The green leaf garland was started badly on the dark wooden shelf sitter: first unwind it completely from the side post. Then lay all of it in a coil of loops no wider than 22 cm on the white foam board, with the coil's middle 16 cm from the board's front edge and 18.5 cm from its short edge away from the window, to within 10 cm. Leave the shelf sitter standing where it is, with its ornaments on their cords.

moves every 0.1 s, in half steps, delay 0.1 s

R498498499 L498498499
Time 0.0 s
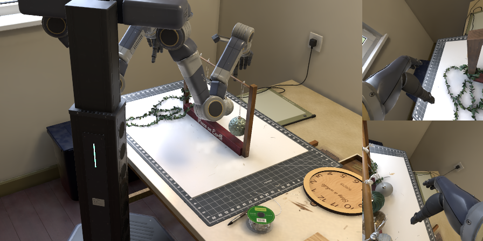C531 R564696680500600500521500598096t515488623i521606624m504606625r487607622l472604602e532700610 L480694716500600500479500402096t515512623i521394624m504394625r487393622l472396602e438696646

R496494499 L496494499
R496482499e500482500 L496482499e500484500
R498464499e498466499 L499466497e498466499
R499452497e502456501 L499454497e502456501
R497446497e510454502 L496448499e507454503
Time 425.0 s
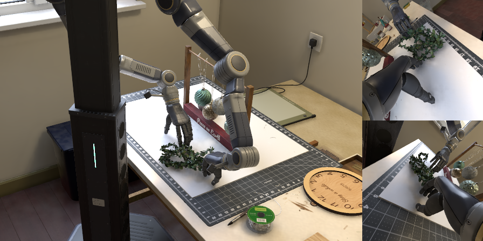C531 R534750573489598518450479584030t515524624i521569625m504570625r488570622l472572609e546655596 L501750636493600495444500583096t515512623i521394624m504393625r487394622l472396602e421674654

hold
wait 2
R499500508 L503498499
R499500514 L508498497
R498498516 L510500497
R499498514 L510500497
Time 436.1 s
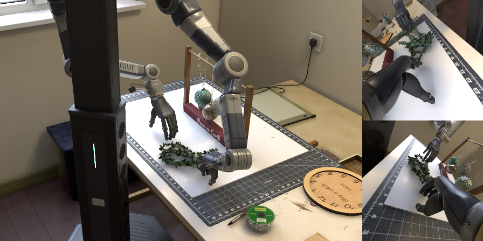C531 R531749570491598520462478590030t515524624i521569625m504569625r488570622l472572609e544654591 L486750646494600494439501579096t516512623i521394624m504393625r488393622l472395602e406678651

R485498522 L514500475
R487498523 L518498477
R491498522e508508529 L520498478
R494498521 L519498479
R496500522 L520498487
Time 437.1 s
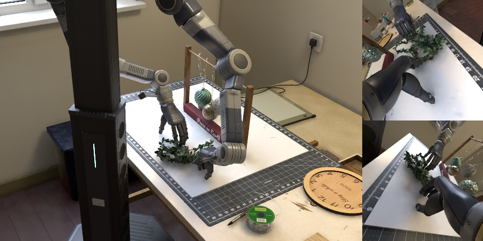C531 R529750581491598519463479590030t515524624i521569625m504569625r488570622l472572609e549655603 L497751637494600494439500579096t516512623i521394624m504394626r488393622l472395602e415676653

R513498516 L520500504
R514498514 L519498507
R513500511 L519498507
R512500509 L513500505
R507498505 L505498504
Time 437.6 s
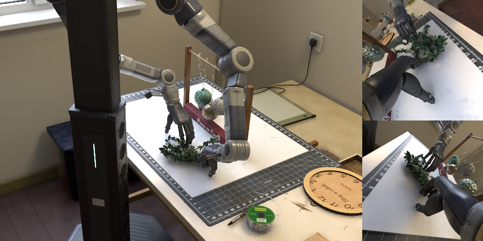C531 R532750585491598519463479590030t515524624i521569625m504569625r488570622l472572609e551654607 L502750638494600494439501579096t516512623i521394624m504394626r488393622l472395602e421674654

R501498498 L499498504
R503498486 L489498513
R510496474 L477498525
R512496470 L473498530
R512496470 L473496530
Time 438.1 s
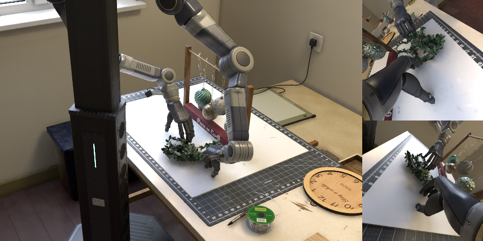C531 R535750583491598519463479590030t515524624i521569625m504569625r488570622l472572609e550654604 L502750642494600494439501579096t516512623i521394624m504394626r488393622l472395602e420674655

R512494470 L476490529500498500500
R509486471499504497500 L478480523502496501500
R505464476496514499500e512484496 L488452508503488499500
R502442484496522499500e528474511 L498422488501478498500
R498432488496528499500e534466511 L504410474500470500500
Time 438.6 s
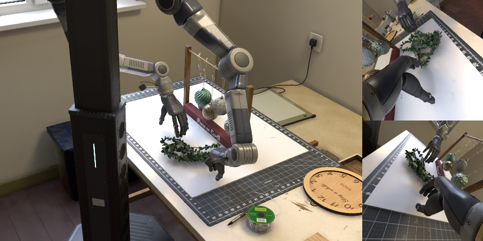C531 R538745575493598519467480592030t515524624i521569625m504569625r488570622l472572609e550651598 L496744648495600495435500576096t516512623i521394624m504394626r488393622l472395602e413677654

R492434493496532499500e531464508 L508410464500466500500
R489440496496534500500e525468503 L508424462500470500500
R486446499496532500500 L506442468500476500500
R485452500496532499500 L503468482500486500500
R487458501498528499500
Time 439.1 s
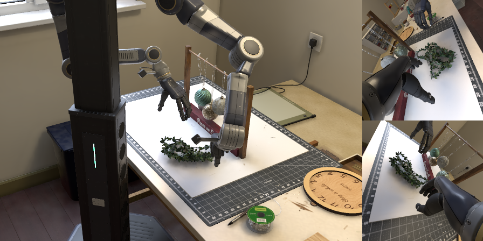C531 R537728573499599515496485599030t515524624i521569625m504569625r488570622l472572609e558642599 L498723640497600494417501556096t516512623i521394624m504394626r488393622l472395602e404679650

R491474501500516500500
R496492500500506500500 L497500501500500500500
hold
hold
L498500499
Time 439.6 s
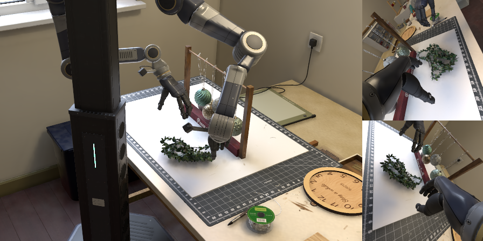C531 R535722573501599514509486599030t515524624i521569625m504569625r488570622l472572609e560638598 L499721639497600494416500554096t515512623i521394624m504394626r488393622l472395602e404679650

hold
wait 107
R497502523504512500500t500501500i500499500m500499500r500499500l500499500
R499506547508526497500e503502510
R499508558510532495500e501504509
R496508559511532494500e500502504
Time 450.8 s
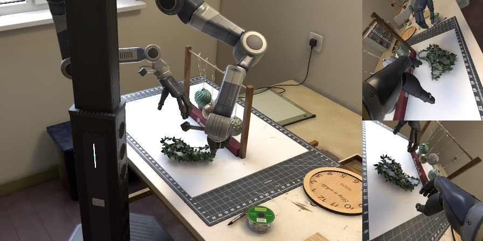C531 R535723578504598517519483597029t515525624i521569625m504569625r488569622l472571609e560638599 L499722639497600494416500554096t515512623i521394624m504394626r488393622l472395602e404679650

R496506559511532494500e499502502
R496506559512532496500
R497508557512530496500
R497508557511530494500
R496510559511532494500e493510495
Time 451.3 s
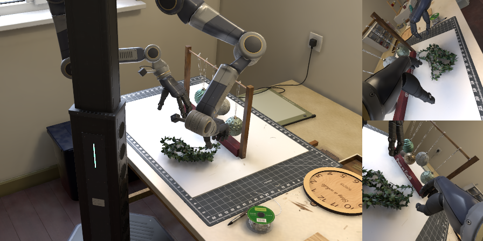C531 R535726595515596524546472584028t515525624i521568625m504569625r488569622l472571609e560639600 L499722639497600494416500554096t515512623i521394624m504394626r488393622l472395602e404679650

R497512557510530495500e492514499
R502518550508524497500e492514499
R505524543506518496500e490514498
R508530533505510498500e490516503
R511532526503506499500e491516505
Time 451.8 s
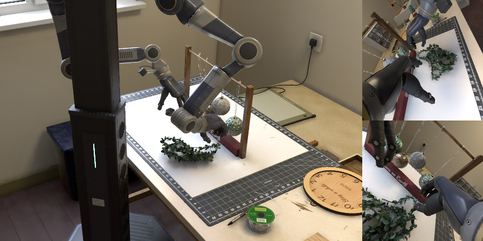C531 R537730610525593527564463568028t515525624i521568625m504569625r488569622l472571609e558642599 L499722639497600494416500554096t515512623i521394624m504394626r488393622l472395602e404679650

R511534521501504498500e491516505
R508534518501502498500e490516505
R506530513e490516503
R502528507e490516503
R501526503e488516502
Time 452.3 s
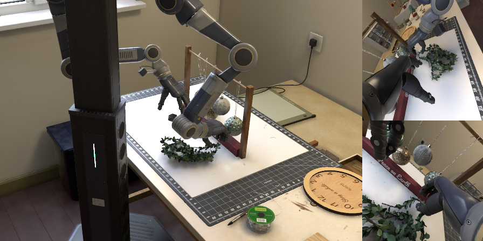C531 R540740616527592528565461565028t515525624i521568625m504569625r488569622l472571609e555647600 L499722639497600494416500554096t515512623i521394624m504394626r488393622l472395602e404679650

R502526501
R502528501
R499526502
R497514501
hold
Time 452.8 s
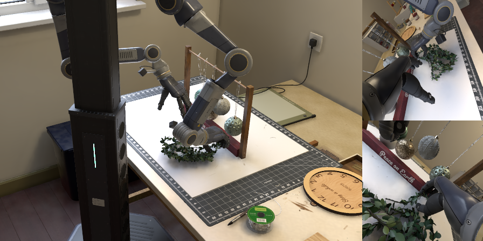C531 R540748616527592528565461565028t515525624i521568625m504569625r488569622l472571609e551651600 L499722639497600494416500554096t515512623i521394624m504394626r488393622l472395602e404679650

hold
hold
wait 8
R505500487497500503500
R512500475495500507500
R515500472493500506500
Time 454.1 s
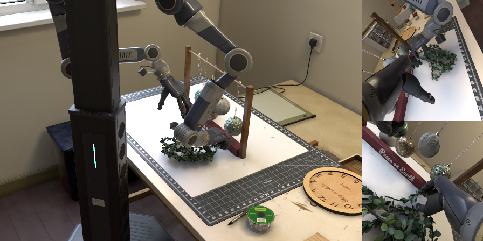C531 R541748614526593526566463566028t515525624i521568625m504569625r488569622l472571609e552651600 L499722639497600494416500554096t515512623i521394624m504394626r488393622l472395602e404679650

R515500472493500506500e513486505
R514500471493500508500e514488508
R514500471493500508500
R509500471493502508500
R506498468490502509500
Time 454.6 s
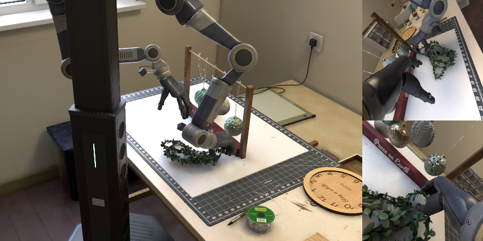C531 R545749606519596520568472568028t515525624i521568625m504569625r488569622l472571609e555647600 L499722639497600494416500554096t515512623i521394624m504394626r488393622l472395602e404679650

R502498467490502509500
R501498466490502509500
R499500465490502509500e507490505
R497500464490502509500e507492505
R494500467492504510500e504492500
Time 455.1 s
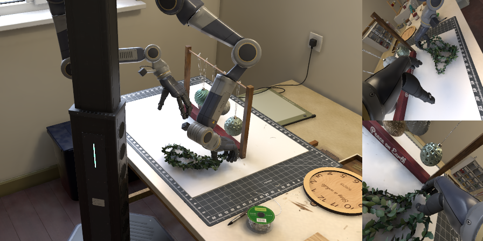C531 R546749596511599510572485568028t515525624i521568625m504569625r488569622l472571609e557643600 L499721639497600494416500554096t515512623i521394624m504394626r488393622l472395602e404679650

R489500468492504510500e503494497
R484498470493502508500e500496496
R481498473493502506500e498500495
R480500475494502504500
R479500477496502505500
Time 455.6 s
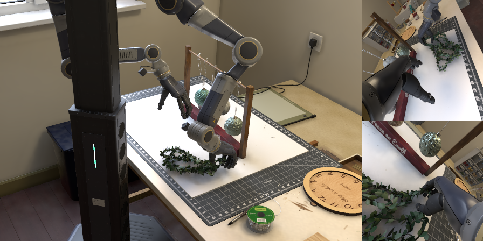C531 R542749588503600503574495567028t515525624i521568625m504569625r488569622l472571609e558642599 L499722639497600494416500554096t515512623i521394624m504394626r488393622l472395602e404679650

R479498477496502505500
R481498477496502505500
R486500486
hold
hold
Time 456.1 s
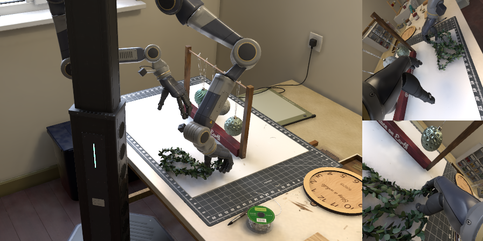C531 R538749583500600501575500566028t515525624i521568625m504569625r488569622l472571609e556642596 L499722639497600494416500554096t515512623i521394624m504394626r488393622l472395602e404679650

hold
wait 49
R503496508501502498500t500497500i500503500m500503500r500503500l500503500
R508494518501502496500t500496500i500504500m500504500r500504500l500504500
R508494523504500495500t500495500i500504500m500504500r500504500l500505500e505500510
R506494522504498495500i500503500
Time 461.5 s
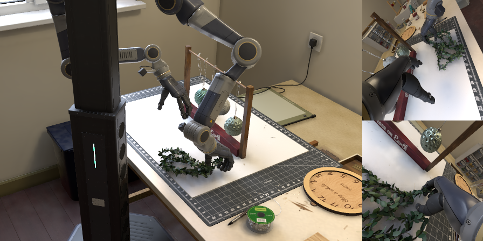C531 R539748585501600501576499565032t515523624i521571625m504571625r488571622l472573609e557641596 L499722639497600494416500554096t515512623i521394624m504394626r488393622l472395602e404679650

R503494520504500495500
R499494519
R498488516503500497500
R497482512503498497500
R498476506501496498500e511490511
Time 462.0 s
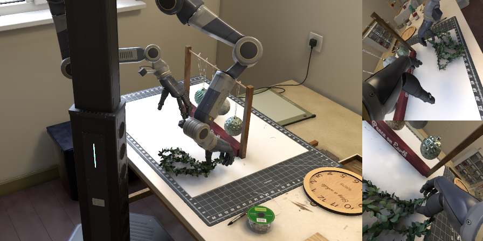C531 R540746590504600504576494565038t515520624i521573625m504573626r488573622l472576609e558641598 L499722639497600494416500554096t515512623i521394624m504394626r488393622l472395602e404679650

R497470501500496500500e513494522
R496468499500494500500e512500530
R495468496500492500500e508506535
R496462494503488499500e508506535
R497456490503482499500e508498524
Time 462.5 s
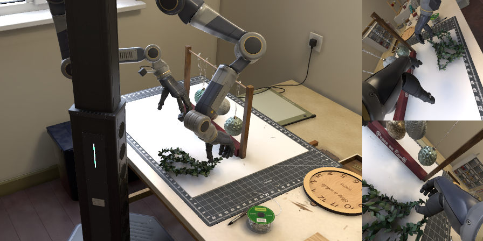C531 R540739591505600505573493568038t515520624i521573625m504573626r488573622l472576609e561640604 L499722639497600494416500554096t515512623i521394624m504394626r488393622l472395602e404679650

R495456490501480498500e509490514
R497460492501482498500
R498476495501488498500
hold
hold
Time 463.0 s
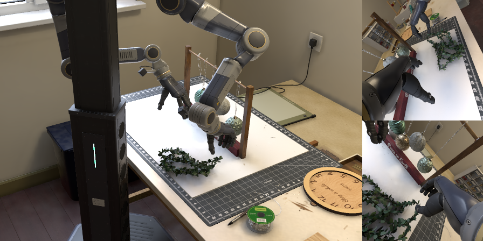C531 R539728589505600507560491579038t515520624i521573625m504573626r488573622l472576609e563638608 L499722639497600494416500554096t515512623i521394624m504394626r488393622l472395602e404679650

hold
hold
hold
hold
hold
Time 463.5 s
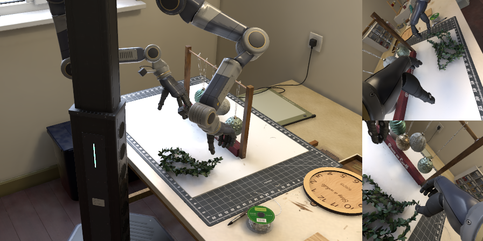C531 R539728589505600507560491579038t515520624i521573625m504573626r488573622l472576609e563638608 L499722639497600494416500554096t515512623i521394624m504394626r488393622l472395602e404679650

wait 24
R501492477502484501500t500501500i500499500m500499500r500496500l500496500 L489500485500504500500
R501486453503470499500t501508499i500496499m500498499 L482500469500508500500
R500484444503464499500t500504500i500496500m500497500r500497500l500498500e486512475 L479500461500508500500
R498486445504464500500t500508499i500496500m500498500l500499500e484514474 L479498461500508500500
R498488445504464500500t501516496i500492498m500495499e483512467 L480500464500510500500
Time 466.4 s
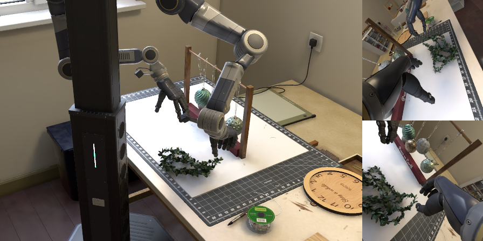C531 R540726579504599510541489591030t515525624i521570625m504571625r488570622l472573609e561639605 L495722633496600494419500558096t515512623i521394624m504394626r488393622l472395602e402679649

R497488443503464499500t500503500i500498500m500499500e482510465 L482500469500508500500
R491492441501466498500t500494501i500502500e479508461 L488498480
R487496441501466498500i500504501e476508458 L494500493500502500500
R488496444501468498500e476506458
R489496451502472501500e476504463
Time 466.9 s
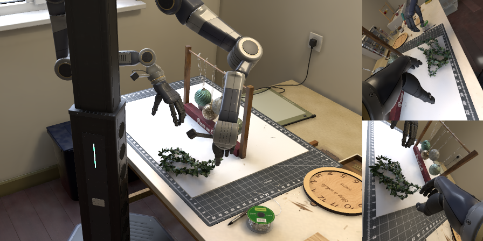C531 R538724565501599513512487598027t515527624i521569625m504569625r488570622l472572609e556642594 L492722627496600495422500562096t515512623i521394624m504394626r488393622l472395602e399679648

R492498471500484500500
R497500492
hold
hold
hold
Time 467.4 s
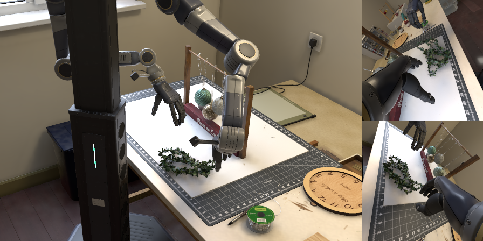C531 R537723558499599514499486599030t515524624i521569625m504569625r488570622l472572609e552642589 L492722627496600495422500562096t515512623i521394624m504394626r488393622l472395602e399679648

hold
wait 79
R466506504498510499500
R432514508497522501500
R413520509497530501500e474520483
R408520509496532500500e469522479
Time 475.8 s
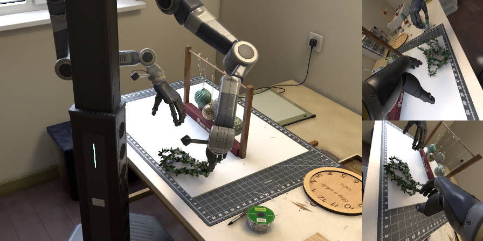C531 R530725559500599513507487599030t515524624i521569625m504569625r488570622l472572609e551643588 L492722627496600495422500562096t515512623i521394624m504394626r488393622l472395602e399679648

R406522510496532500500e465520475
R408522511495532502500e458518470
R409526512495532502500e453520471
R416528516496530500500e450520474
R431532522497524501500e455520482
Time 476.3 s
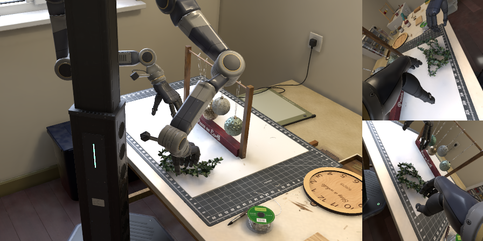C531 R505732561503600508538492592030t515524624i521569625m504569625r488570622l472572609e540649581 L492722627496600495422500562096t515512623i521394624m504394626r488393622l472395602e399679648

R447534526497518501500e464520492
R457538532500514500500
R463540535500514500500
R466540536500512500500
R469538535500512500500
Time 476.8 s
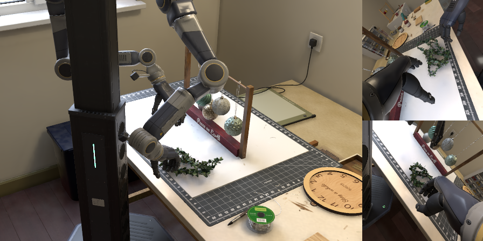C531 R490742569504600506554493584030t515524624i521569625m504569625r488570622l472572609e529655578 L492722627496600495422500562096t515512623i521394624m504394626r488393622l472395602e399679648

R483532532
R502522529
R514512525499500502500e517510522
R518506526499502502500e523508524
R518502526
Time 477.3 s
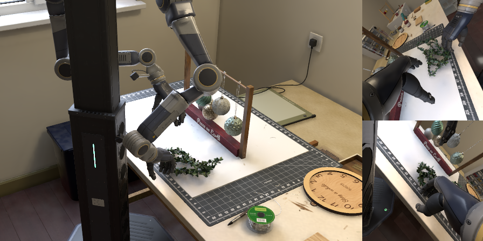C531 R487749577504600506559493581030t515524624i521569625m504569625r488570622l472572609e527659581 L492722627496600495422500562096t515512623i521394624m504394626r488393622l472395602e399679648

R518498526
R518498526
R518500526
R518500526
R518498526
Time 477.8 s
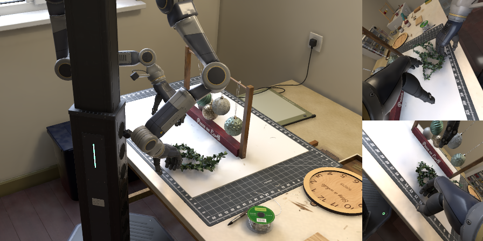C531 R493750585503600506559493580030t515524624i521569625m504569625r488570622l472572609e533659586 L492722627496600495422500562096t515512623i521394624m504394626r488393622l472395602e399679648

R518498526e520500521
R516500526
R509500516
hold
hold
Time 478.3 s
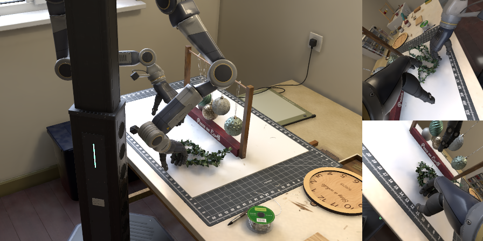C531 R498750591503600506559493580030t515524624i521569625m504569625r488570622l472572609e538658590 L492722627496600495422500562096t515512623i521394624m504394626r488393622l472395602e399679648

hold
hold
hold
hold
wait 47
R488496487 L501500509
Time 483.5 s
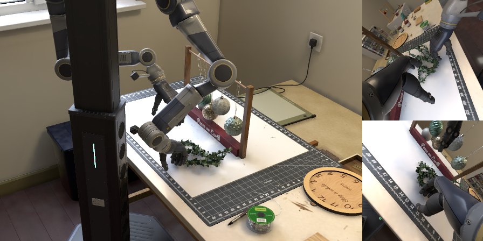C531 R498750591503600506559493580030t515524624i521569625m504569625r488570622l472572609e538658590 L492722627496600495422500562096t515512623i521394624m504394626r488393622l472395602e399679648

R480492475 L502500516500502500500
R488482471501496498500 L503498519500504500500
R499470470501494498500 L506498517
R514454471500490500500e522482500 L506500517501502498500
R526444474501486498500e536476508 L505500519500502500500
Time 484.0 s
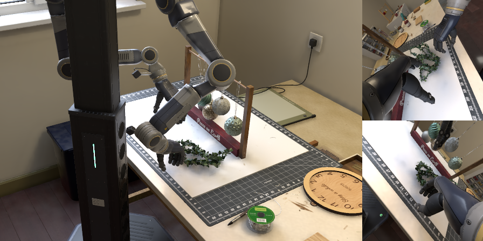C531 R496745584504600506556492582030t515524624i521569625m504569625r488570622l472572609e537657586 L494722631496600495423500564096t515512623i521394624m504394626r488393622l472395602e401679649

R536444475503484499500e539474509 L505500519500502500500
R546450475503480499500e542472514 L504500517500504500500
R564460474503474499500e545470522 L504500517
R578470471504468500500e545470528 L503500519500502500500
R586476472504466500500e538474528 L503500519500502500500
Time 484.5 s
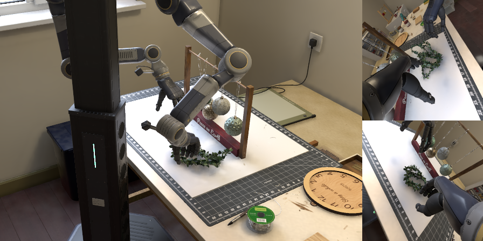C531 R510731577503600509538490592030t515524624i521569625m504569625r488570622l472572609e548649590 L495722636496600495425500566096t515512623i521394624m504394626r488393622l472395602e404679650

R589478471503466499500e533476526 L505500519500502500500
R589478471503466497500e527476519 L506500517500502500500
R586478474505466498500e521478513 L504500517500502500500
R573482477503472499500e515482506
R557486482501478498500e510486502
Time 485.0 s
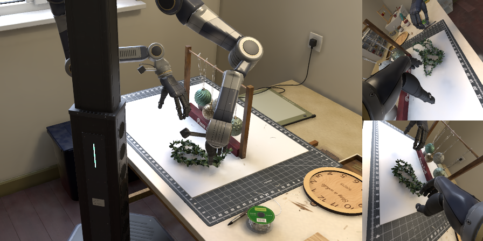C531 R533726570500599513509487599030t515524624i521569625m504569625r488570622l472572609e556642596 L497722641495600495426500567096t515512623i521394624m504394626r488393622l472395602e407678651

R530492490501488498500e504494500 L498498499
R508496497
R498498499500500500500
hold
hold
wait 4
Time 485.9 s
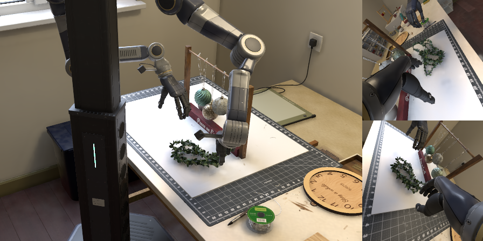C531 R541724567499599514499486599030t515524624i521569625m504569625r488570622l472572609e558640597 L497722641495600495426500567096t515512623i521394624m504394626r488393622l472395602e407678651

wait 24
R503518503498484499500 L498518510498510499500
R506534507496470499500 L499538519498518499500
R507540509496466499500 L499544523500520500500
R505540509494464498500 L501544524500520500500
R505540509494464498500e493526529 L499544523500520500500
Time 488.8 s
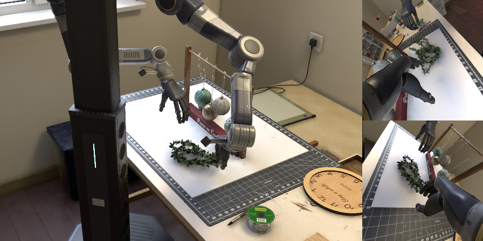C531 R542729568498599512484488598030t515524624i521569625m504569625r488570622l472572609e557644600 L497727644495600495432500573096t515512623i521394624m504394626r488393622l472395602e410678653

R505538509494466498500e491526529 L498542521500518500500
R503538508496472499500 L499542519500516500500
R502540507496480499500 L500540515500514500500
R497538507498488499500 L499534508500510500500
R495534507 L499528502
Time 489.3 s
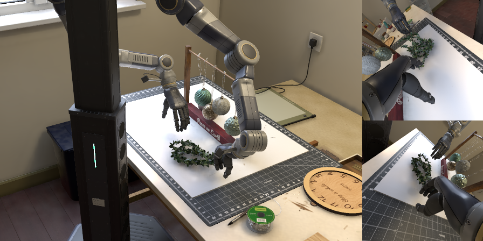C531 R543740570496600507455492589030t515524624i521569625m504569625r488570622l472572609e555650605 L498740650494600495446500584096t515512623i521394624m504394626r488393622l472395602e418675657

R492532503 L501524496500502500500
R494530504 L500524496
R497518503 L500526496
R497504501 L501524496
L501514498
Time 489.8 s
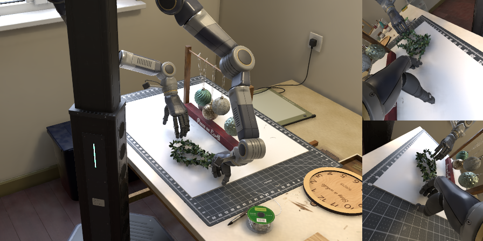C531 R543750572496600506452492587030t515524624i521569625m504569625r488570622l472572609e551653603 L498748650493600495449500586096t515512623i521394624m504394626r488393622l472395602e422673658

hold
hold
hold
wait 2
R499498497
hold
